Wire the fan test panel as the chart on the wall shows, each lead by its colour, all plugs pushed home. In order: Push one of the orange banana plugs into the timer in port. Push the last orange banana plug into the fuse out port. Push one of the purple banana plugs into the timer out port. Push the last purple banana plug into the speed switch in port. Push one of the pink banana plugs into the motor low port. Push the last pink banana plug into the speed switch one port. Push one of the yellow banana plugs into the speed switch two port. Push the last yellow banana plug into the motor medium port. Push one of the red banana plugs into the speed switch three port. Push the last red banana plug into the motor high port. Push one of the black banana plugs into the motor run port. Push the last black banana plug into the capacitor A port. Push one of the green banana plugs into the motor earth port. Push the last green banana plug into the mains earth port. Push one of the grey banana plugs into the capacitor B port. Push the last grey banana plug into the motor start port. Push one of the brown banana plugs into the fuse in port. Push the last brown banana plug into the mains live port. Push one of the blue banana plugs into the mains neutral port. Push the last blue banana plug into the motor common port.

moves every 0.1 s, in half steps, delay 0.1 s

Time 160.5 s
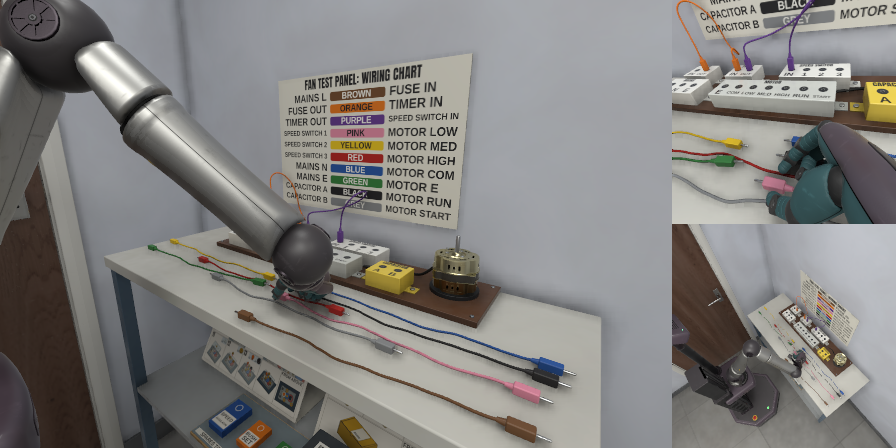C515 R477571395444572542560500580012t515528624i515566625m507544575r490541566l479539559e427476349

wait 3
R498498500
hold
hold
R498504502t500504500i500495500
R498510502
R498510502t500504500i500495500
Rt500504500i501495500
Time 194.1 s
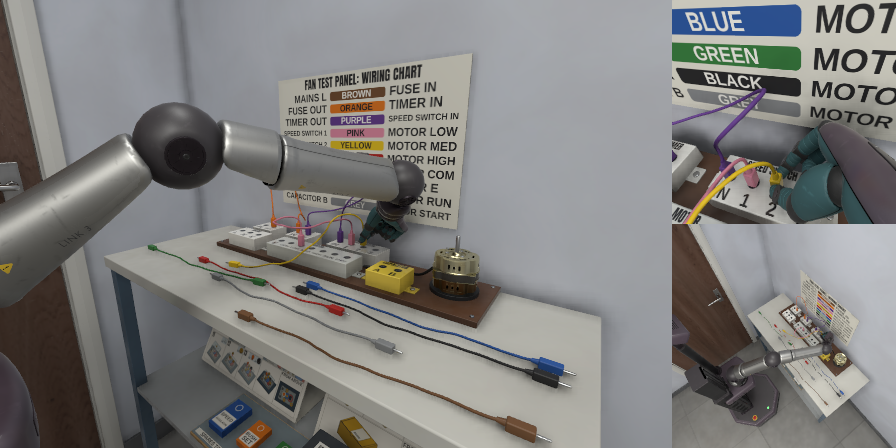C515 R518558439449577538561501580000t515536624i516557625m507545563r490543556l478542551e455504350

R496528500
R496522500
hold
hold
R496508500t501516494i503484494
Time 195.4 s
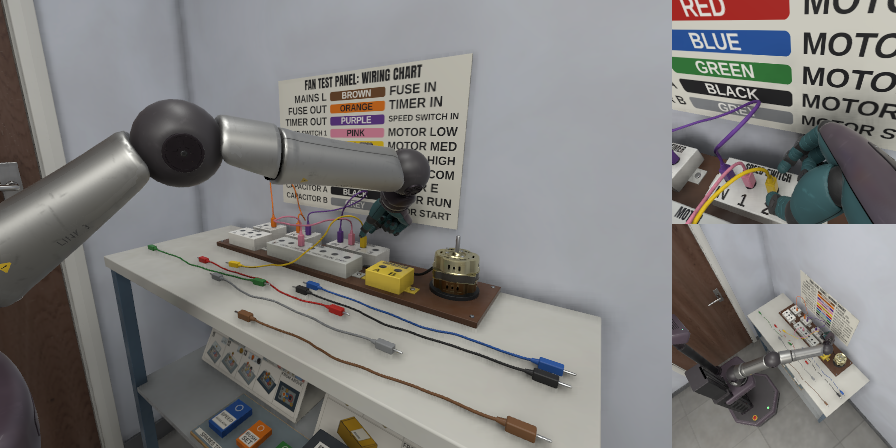C515 R519554436449578537560501580013t516527624i516566625m507544567r490542560l478540555e455503349

R422454421502492502500m500500505
R381480414504488504500r500500502l500501503e422388429
R359500416504486504500r500500502l500500502
R347516437502486504500m500500501
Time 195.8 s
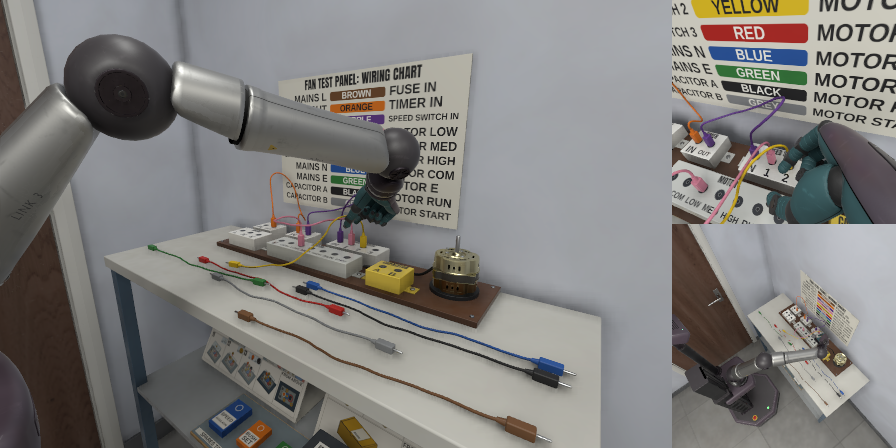C515 R507545423446576536557501582012t515528624i515566626m507543573r490540564l479539559e447489340

R338524464502484504500r500501501
R337526506502484504500
R340530543502484504500
R344530567502486504500
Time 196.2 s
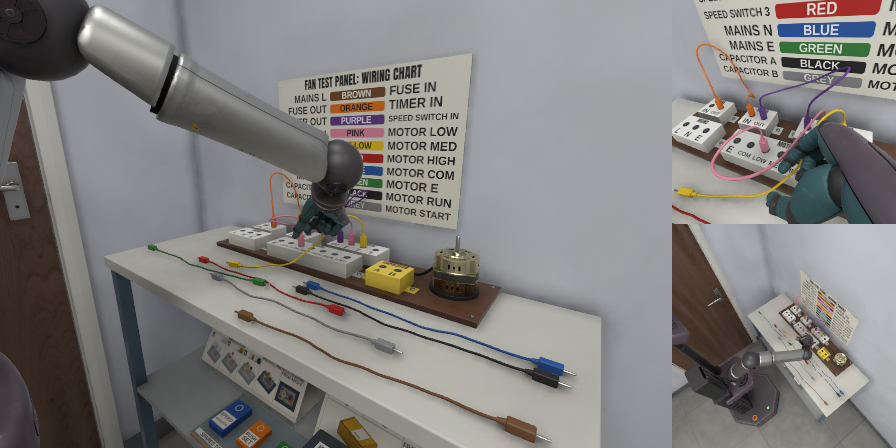C515 R480548418442575533550501587012t515528624i515566626m507543574r490540566l479539560e433476332

R347530577504486504500
R351536578504486502500
R357544574502486502500
R389560557502490502500
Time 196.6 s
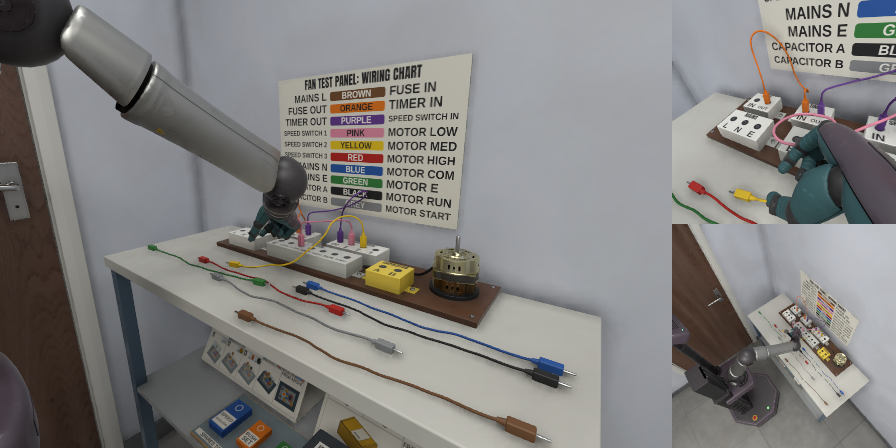C515 R454554431438573529542500591012t515528624i515566625m507543574r490540566l479539560e427472334

R429570536
R467570515
R488558505
R496544500
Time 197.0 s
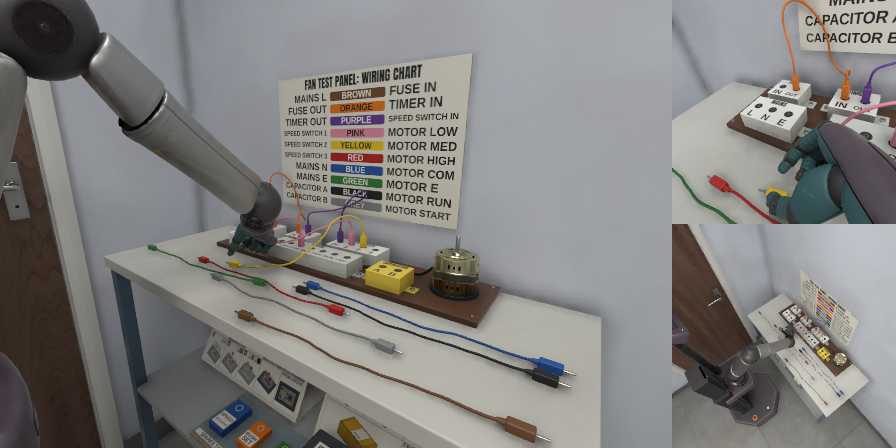C515 R442566437436572527539500592012t515528624i515566625m507543574r490540566l479539560e430475338

R498532498
R500518498500500500500
hold
hold
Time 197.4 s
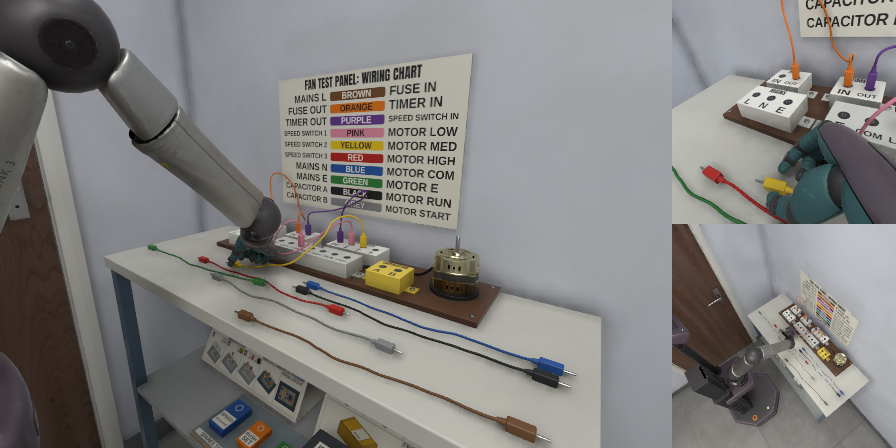C515 R442571437436572527539500592012t515528624i515566625m507543574r490540566l479539560e434477339

hold
R498504498500502500500t500503500i500496500
R498508498500504500500t500505500i500495500
R498508498i500494500
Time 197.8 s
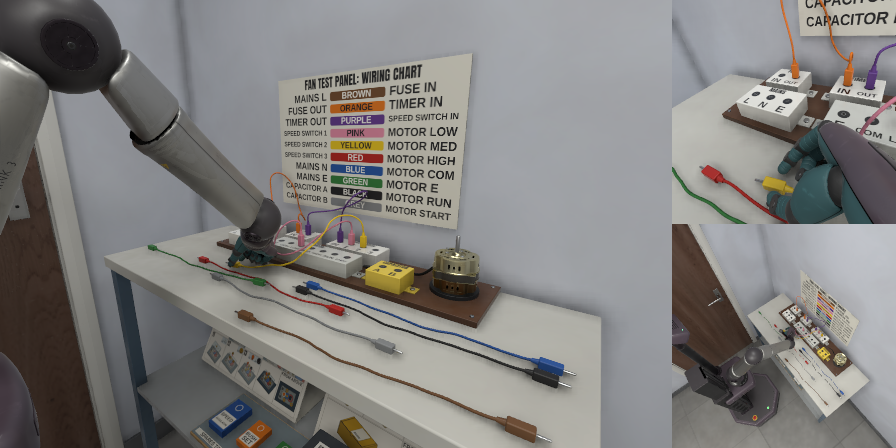C515 R442571437436572527539500592009t515529624i515564626m507543574r490540566l479539560e434478339

R500506498t500504500i501494500
Rt500504500i501494500
Rt500504500i501494500
Rt500503499i500496498
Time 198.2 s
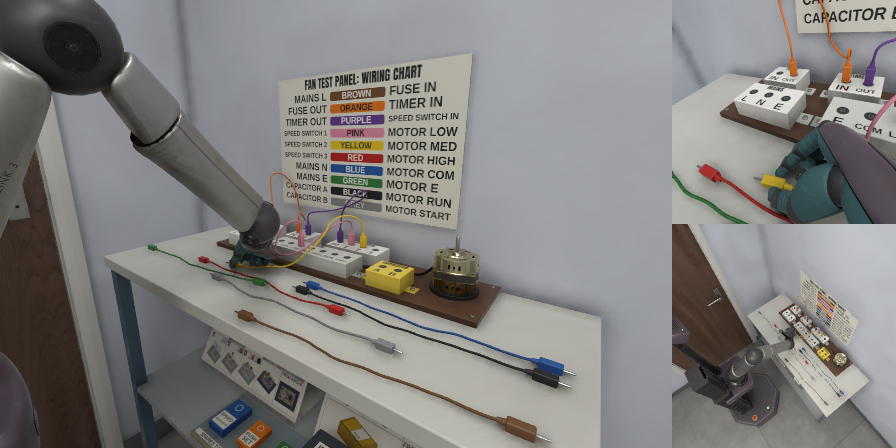C515 R442573437436572528541500591002t515533625i516558626m507543574r490540566l479539560e434478339

R498496498t501509498i502490497m500500499r500500499l500501498
R500488498t501514496i502485495m500500497r500500497l501500497
R502476496l501500497
R508462495t501514496i502485495m500500497r500500497l501501497
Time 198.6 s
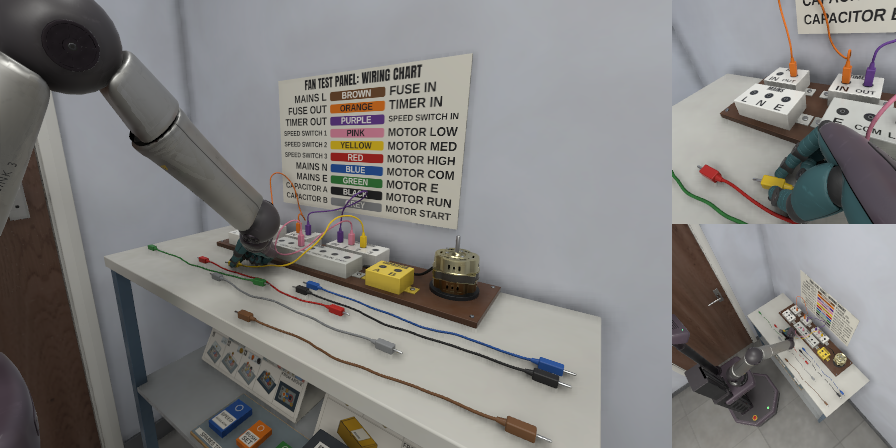C515 R442572437436572528541500591001t515534625i516557626m507543572r490540564l479539558e434478339

R511454493m500500497r500500497l501500497
R508464495m500500497l500500498
R504478496m500500497r500500497l500500498
hold
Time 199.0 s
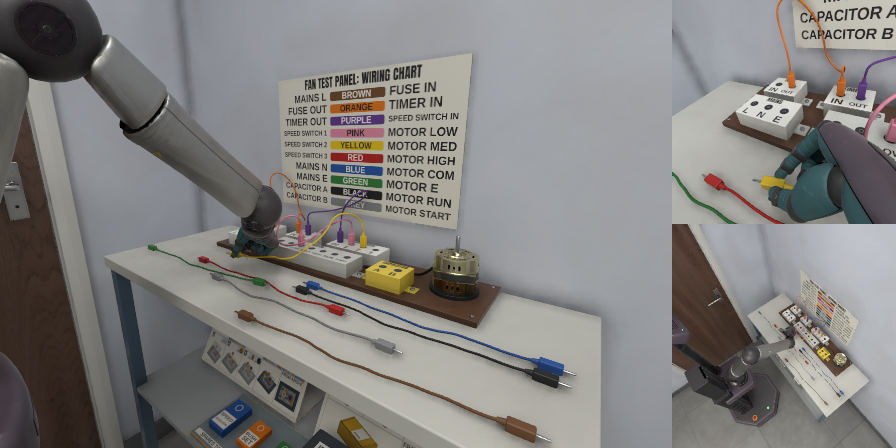C515 R444565436437572528541500591001t515534625i516556626m507543568r490540561l479539555e430475338

Rt502515495m500500497r500501497l500501498
hold
hold
R508490495493502485500m500501498r499501499l500501499
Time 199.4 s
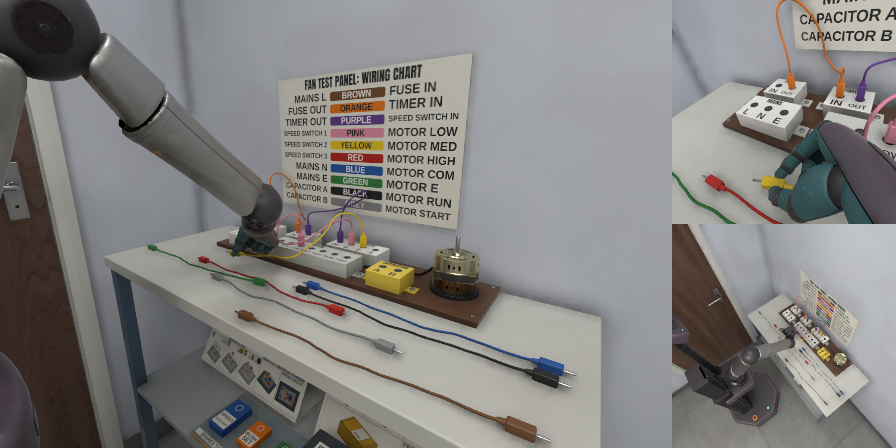C515 R444565436436572528541500591000t515534625i516556626m507543565r490541558l479540552e430475338

R519480494484504471500
R529468490476506456500
R535462489468508447500m500501499r500501499l500501499
R539460487467508441500
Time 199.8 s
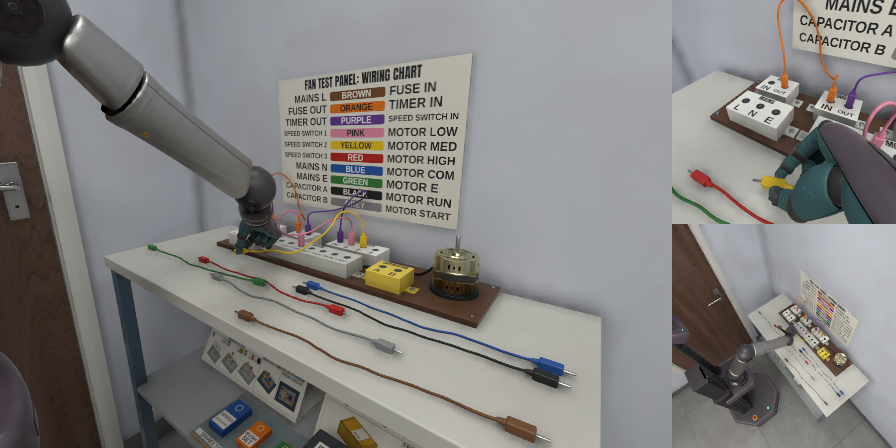C515 R447563435447581523542501591001t515534625i516557626m507544564r490542557l478541552e423471338

R541458487465510439500
R541458487465510439500
R541458487465510439500
R541460487465508437500
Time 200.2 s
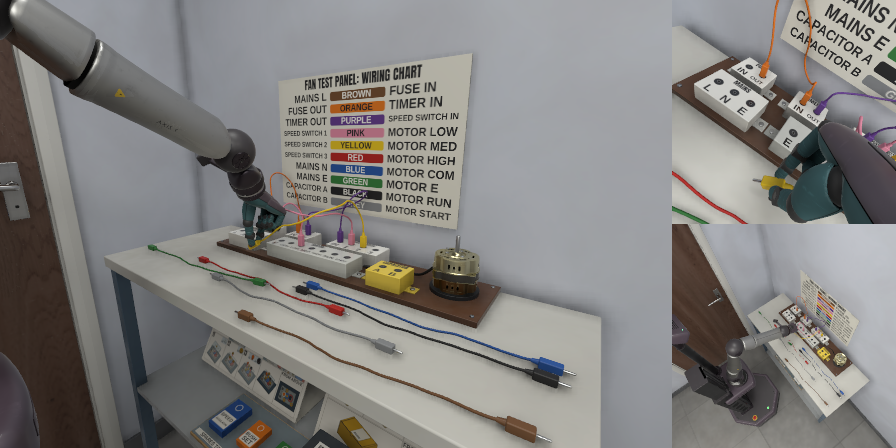C515 R455557432483598505549504587002t515534625i516557626m507545563r490542556l478542551e408466340

R541462489465508437500
R543464490465508437500
R545466494465510437500
R556464507465510437500
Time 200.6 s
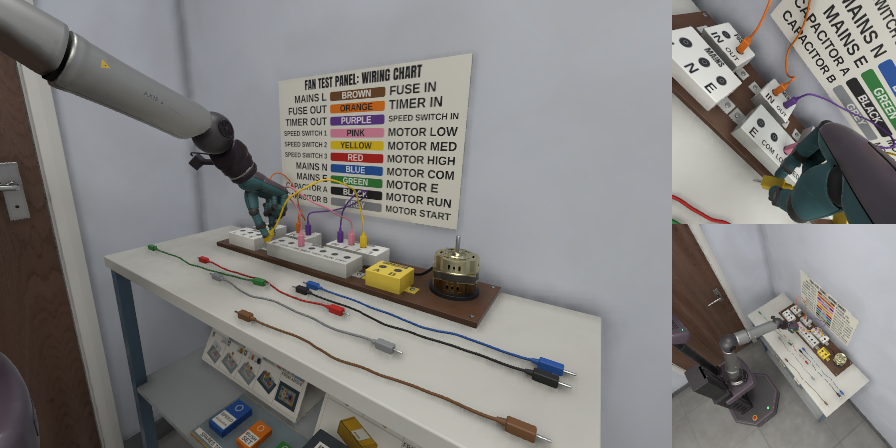C515 R463551430514598488553503585002t515535625i516557626m507545563r490542556l478542551e397465344

R568466524465510437500
R582474547465510439500
R589490560467508443500
R568518550475506458500
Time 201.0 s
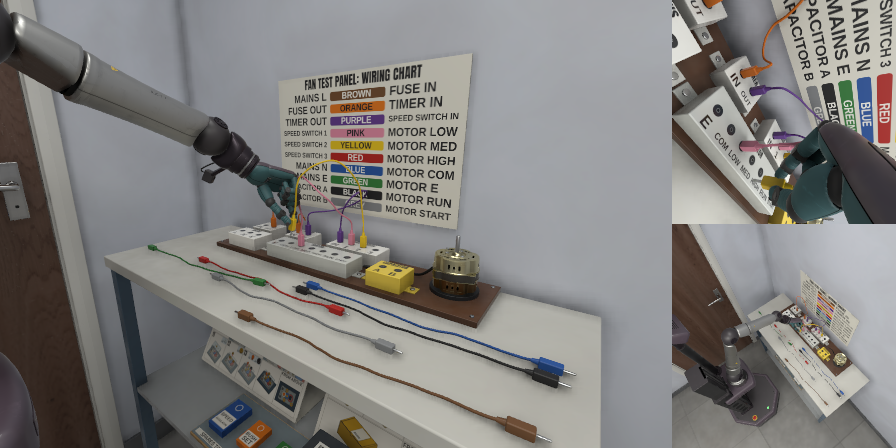C515 R477545434549580466559499581002t515535625i516557626m507545563r490542556l478542551e392468356

R542540528486504475500
R517548509
R508544501
R502530498
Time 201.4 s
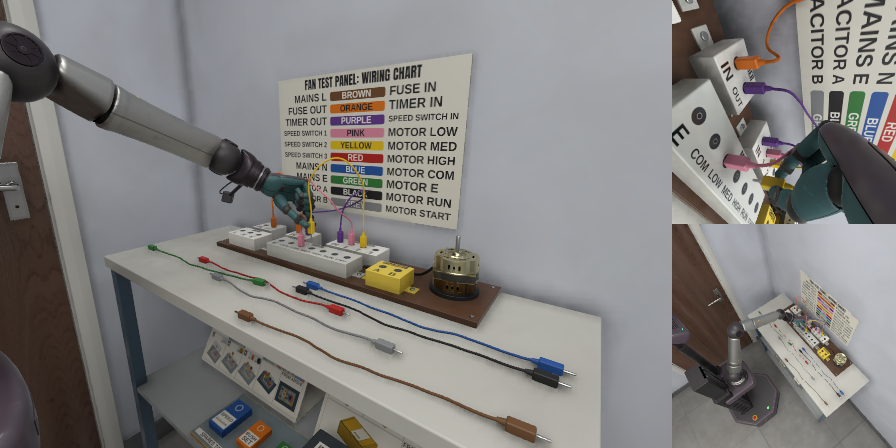C515 R484550439559569458560496580002t515535625i516557626m507545563r490542556l478542551e392477371

hold
hold
hold
hold
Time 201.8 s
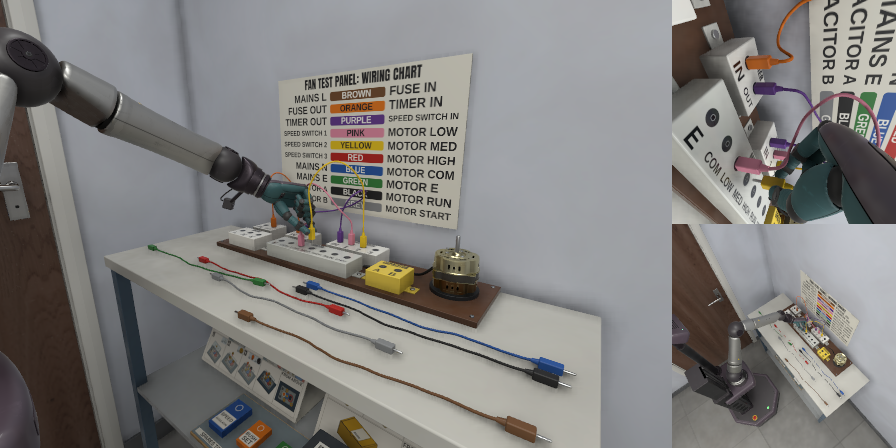C515 R484553439559569458560496580002t515535625i516557626m507545563r490542556l478542551e391478373

hold
hold
R502498496
hold
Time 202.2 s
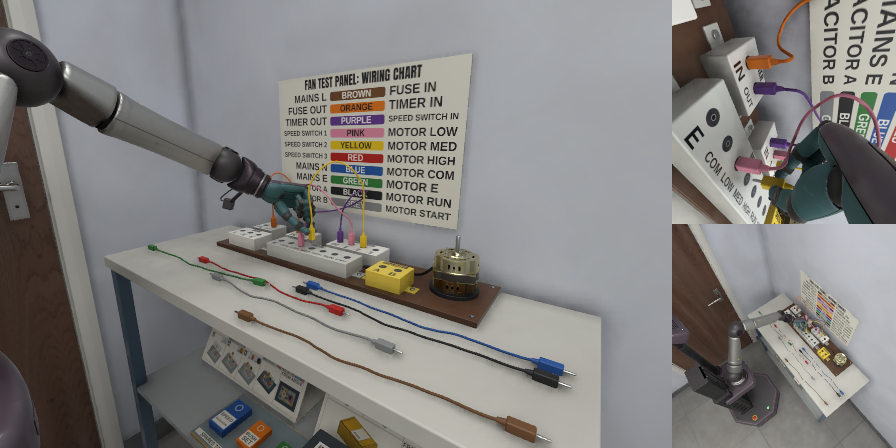C515 R484553439559569458560496580002t515535625i516557626m507545563r490542556l478542551e391478373

hold
hold
R500502498
R500506496
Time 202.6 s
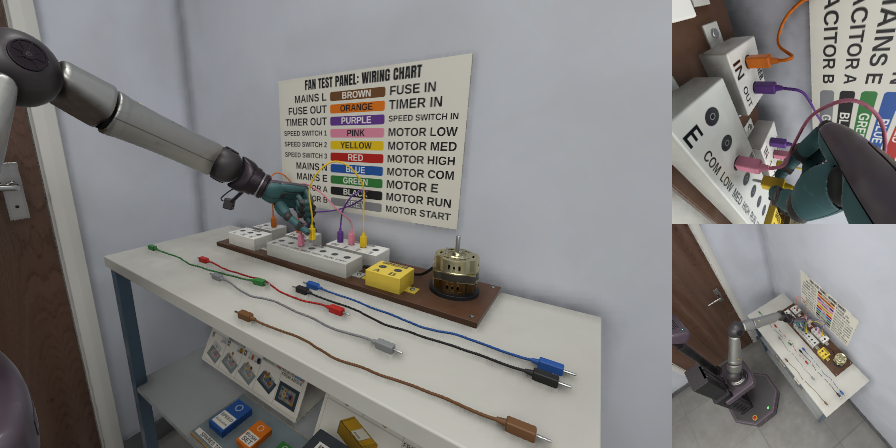C515 R485553439559569458560496580002t515535625i516557626m507545563r490542556l478542551e392478373

R500512496
R500514496
R500516498
R500516498
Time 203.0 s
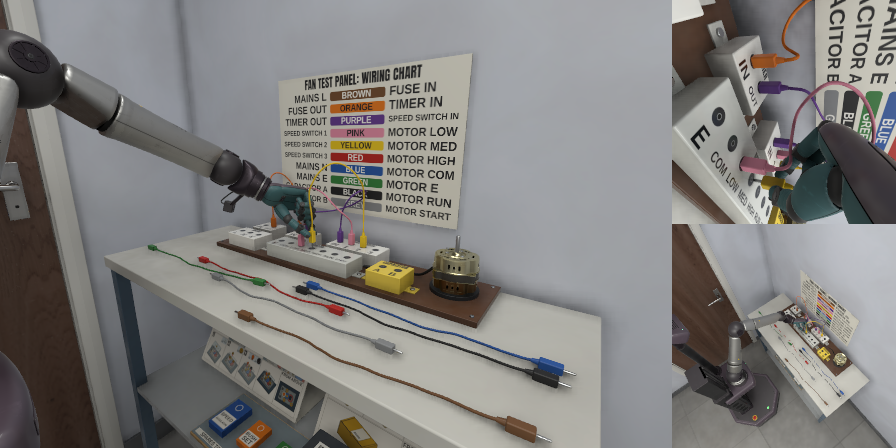C515 R485555439559569458560496580002t515535625i516557626m507545563r490542556l478542551e391478373

hold
hold
hold
hold
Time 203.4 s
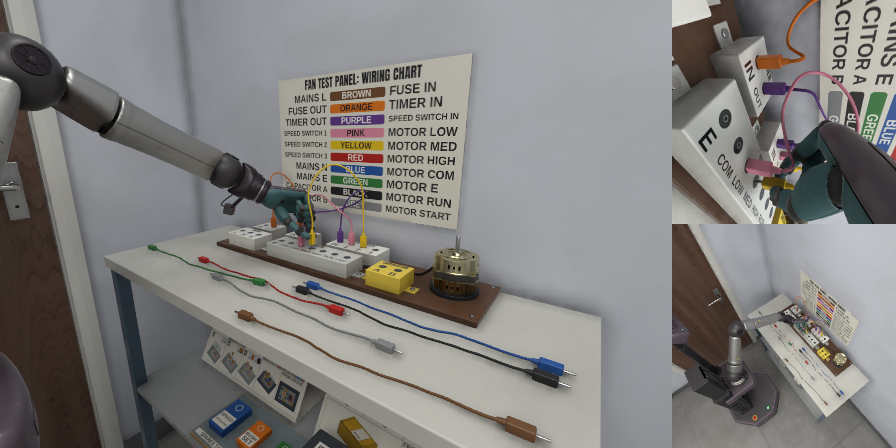C515 R485556439559569458560496580001t514535624i516557626m507545563r490542556l478542551e391479374

hold
R501508494t503522492i504477490l501499501
R501510492t505531486i507468483
R501510492t505532486i506467483
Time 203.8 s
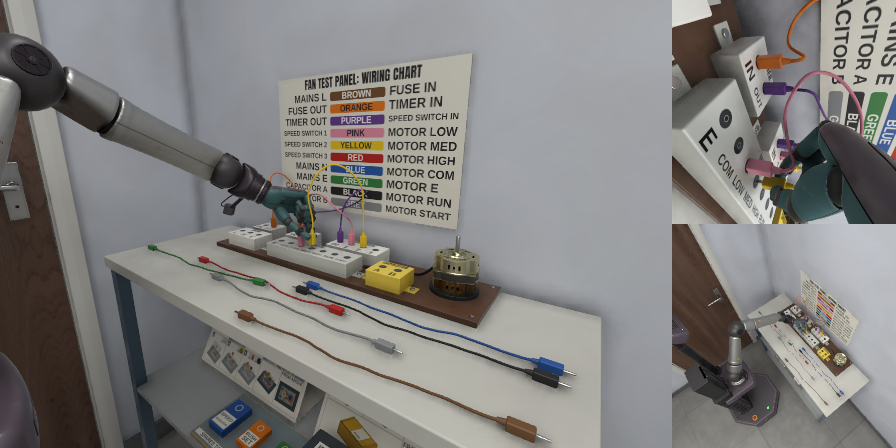C515 R485556439559569458560496580001t513535624i517557626m507545563r490542556l478542551e391479374

Rr500501500
Rl500500499
R501506492498500500500
hold
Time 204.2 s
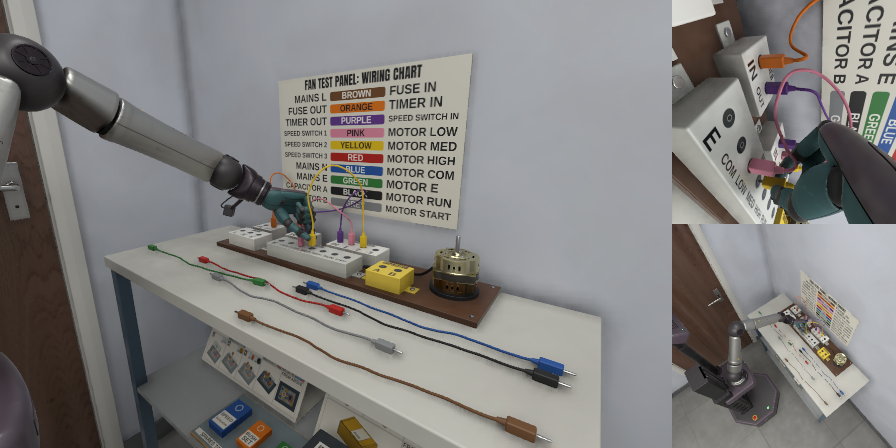C515 R485557439559569459560496580000t513536624i516557626m507545563r490543556l478541551e391479375

hold
R501510492
R499516490
R499520488
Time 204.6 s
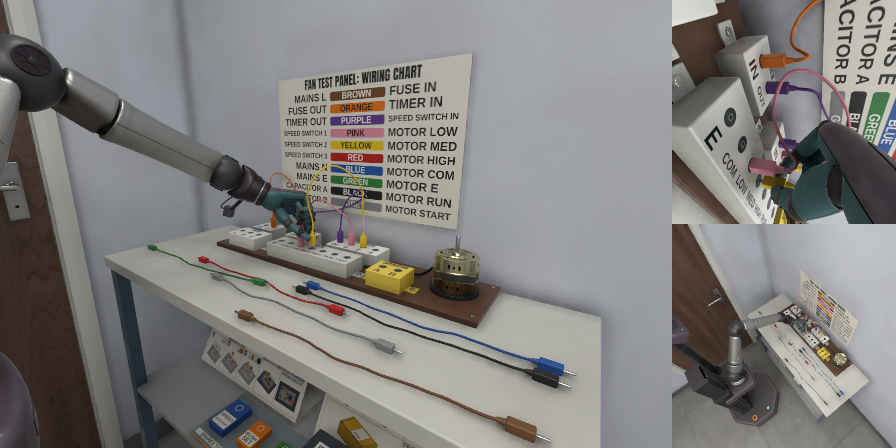C515 R484557439560569459560496580000t513536624i516557626m507545563r490543556l478541551e391479375

R499522488
R501524488
R501526490
R501522490
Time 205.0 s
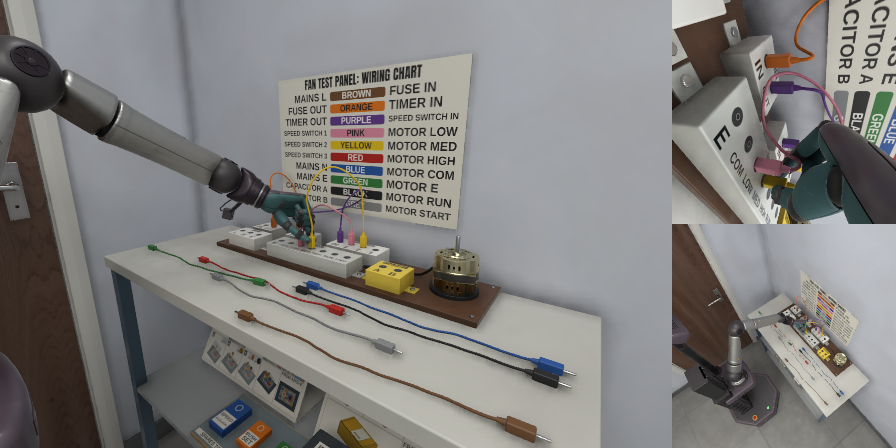C515 R484559439560569459560496580000t512537624i516557627m507545563r490543556l478541551e390480375

hold
hold
R501508494
R500498496t506522491i505475488m500500502r500499501l500499501
R500494498t504505498i501493496m500499503r500498506l501499503
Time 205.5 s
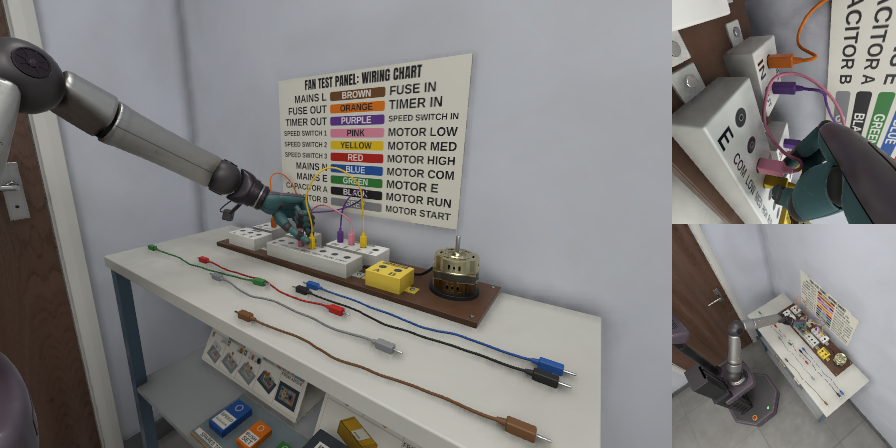C515 R484559439560568459560495580000t512537624i516557627m507545563r490543556l478541551e390480376

R498490498t503493500i500507499m499499509r500499506l501498507
R490476499t502491500i499509499m500499505r500499504l501499505
R480458502t502491500i499509499m500500503r500500502
R466436501t500496500i499505500m500500502r500500502l500500502
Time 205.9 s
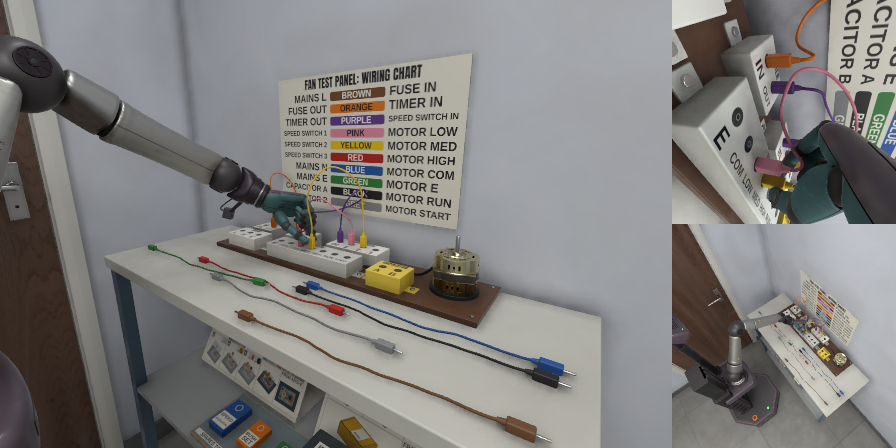C515 R484558439559569458560497580007t515531624i516562625m506544570r490542562l479539556e390479375

R459428490i500501500r500500502
R456452454498500500500m500500502r500500502l500500502
R461488412496500498500m500500502
R486518382i500499500r500499501
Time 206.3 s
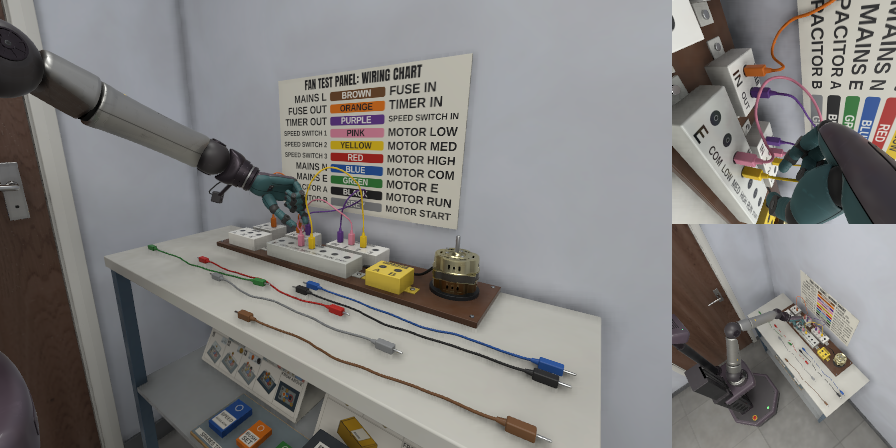C515 R478549439560569458560496580014t515527624i515567625m506544572r490541564l479539558e388474368

R515530369494500496500r500499501
R545530369494502498500m500500501
R563526371494502498500
R573522374494502498500
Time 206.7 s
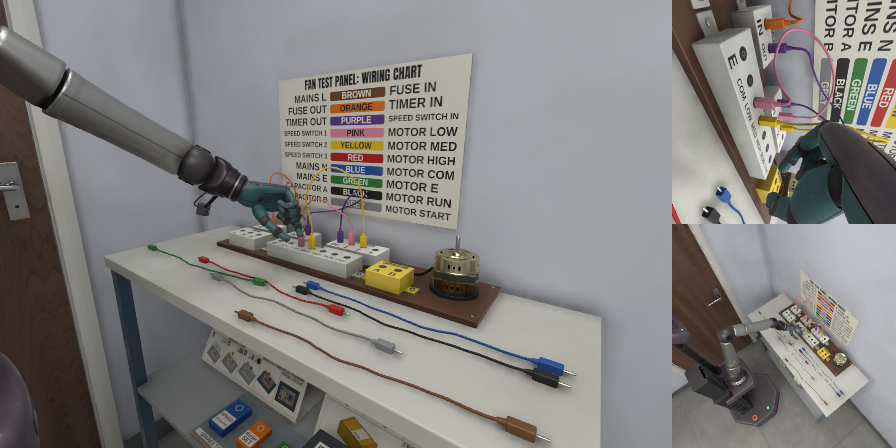C515 R478551417561566456560498580013t515527624i515567625m507544574r490540566l479539559e385469358

R577522374494500498500
R577526376494500496500
R574534384494500496500
R554554410
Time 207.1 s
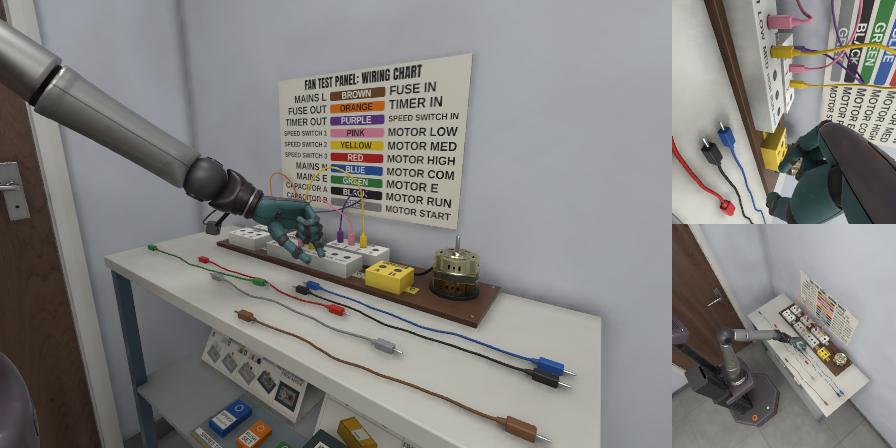C515 R491555396562563454560499580013t515527624i515566625m507544574r490540566l479539559e387468355

R535568441
R515568469
R507558487
R501542494500500500500
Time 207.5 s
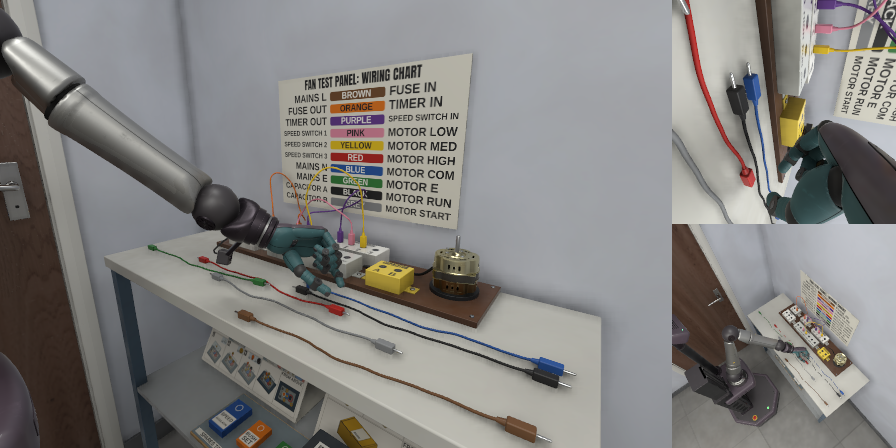C515 R499564385563561452560500580013t515527624i515566625m507544574r490540566l479539559e391471362

R500530498
hold
R500508500
hold
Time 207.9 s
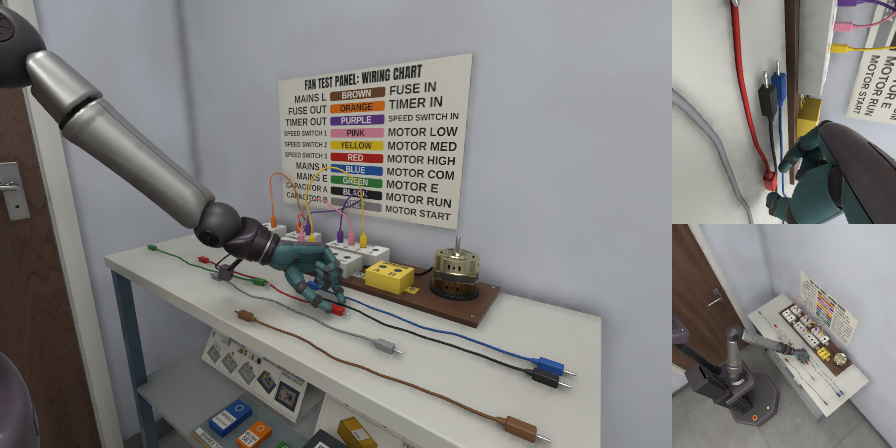C515 R499571384563561452560500580013t515527624i515566625m507544574r490540566l479539559e394473365

hold
hold
R500504498t500504500i500497500
R498508500
Rt500504500i500496500
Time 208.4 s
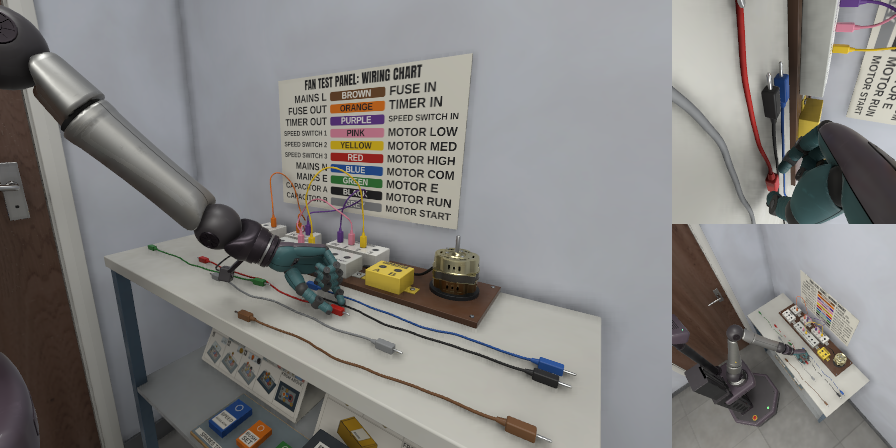C515 R499572384563561452560500580010t515529624i515565625m507544574r490540566l479539559e395473365

R498504500t500503500i500496500
Rt500503500i500496500
Rt500503500i500496500
Rt500503500i500496500
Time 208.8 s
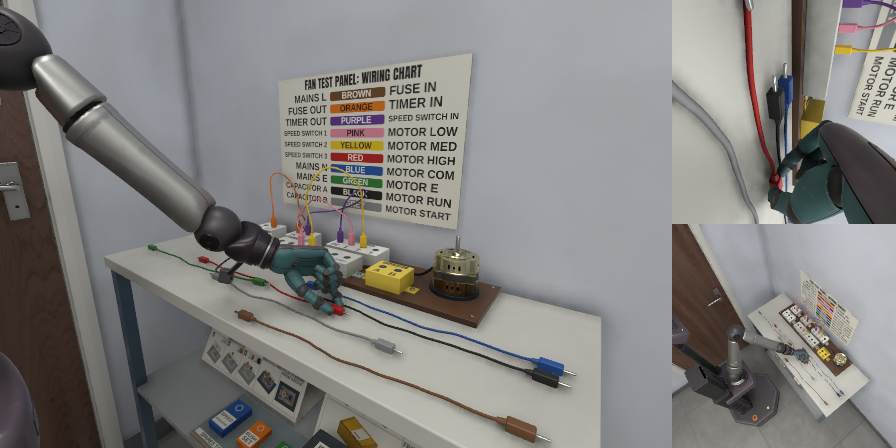C515 R499573384563561452560500580004t515533624i516560625m507544574r490540566l479539559e395474366

R500498498t500504500i501496500
R498490500t500502499i500498499
R496478502t501506498i501494498m500500498r500500498l500500499
R492464505t501511496i502489496m500500497r500500497l501500497
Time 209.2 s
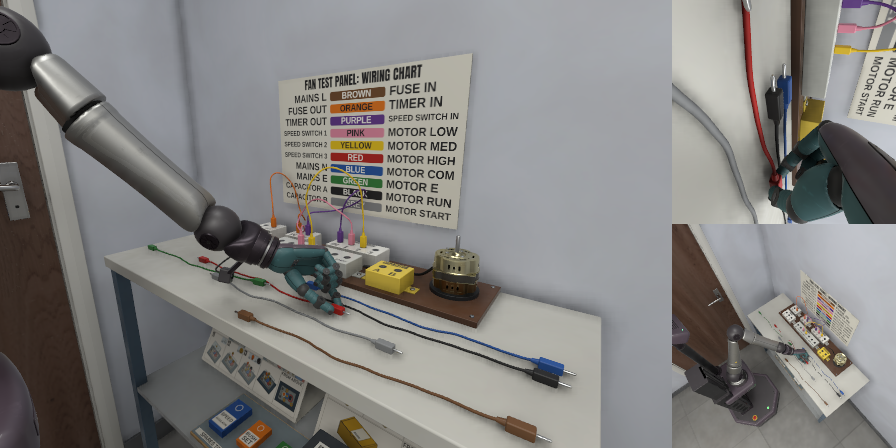C515 R499572385563561452560500580002t515534624i516559625m507544574r490540566l479539559e395473366

R490454505m500500497
R492464505t501511497i502489496m500500497r500500497l501501497
Rm500500497r500500497
Rm500500497l500500498
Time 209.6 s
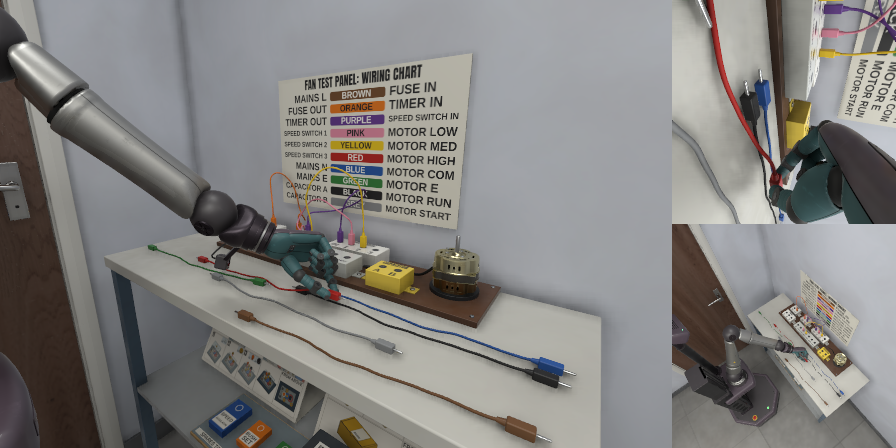C515 R497566386563561452560500580001t515535624i516558625m507544570r490540562l479540556e390471363

R500498498m500500497r500500497l500500498
hold
Rm500500497r500501497l500501498
R508492497504500504500e498500502
